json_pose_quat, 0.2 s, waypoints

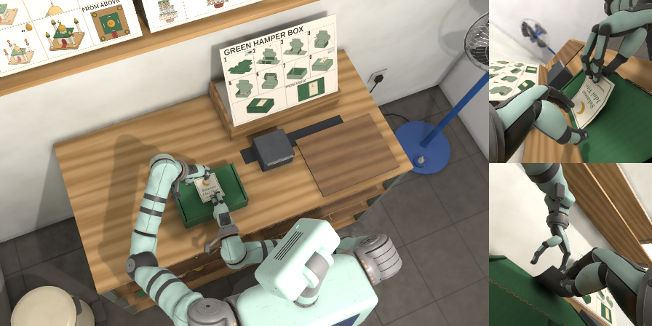R 466 82 116, 85 -2 -53, 52 -13 84, 0, tips 13 34 104, 17 41 105, 4 44 104. L 543 111 110, 0 0 -100, -10 100 0, 44, tips 13 -11 104, 18 -68 105, 3 -68 105. Base. Camera -12 260 1604, 34 -20 -92, -37 -93 6
{"right": {"position": [0.466, 0.082, 0.116], "rotation": [0.327, 0.662, 0.571, 0.358], "gripper": 0.000, "thumb": [0.013, 0.034, 0.104], "index": [0.017, 0.041, 0.105], "middle": [0.004, 0.044, 0.104]}, "left": {"position": [0.543, 0.111, 0.110], "rotation": [0.001, 0.049, -0.999, 0.000], "gripper": 0.044, "thumb": [0.013, -0.011, 0.104], "index": [0.018, -0.068, 0.105], "middle": [0.003, -0.068, 0.105]}, "base": [0.000, 0.000, 0.000]}

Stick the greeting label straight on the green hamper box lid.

{"right": {"position": [0.460, 0.083, 0.101], "rotation": [0.326, 0.662, 0.572, 0.357], "thumb": [0.017, 0.044, 0.100], "index": [0.016, 0.032, 0.101], "middle": [0.004, 0.041, 0.103]}, "left": {"position": [0.542, 0.086, 0.095], "rotation": [0.000, 0.050, -0.999, 0.002], "middle": [0.003, -0.067, 0.105]}}
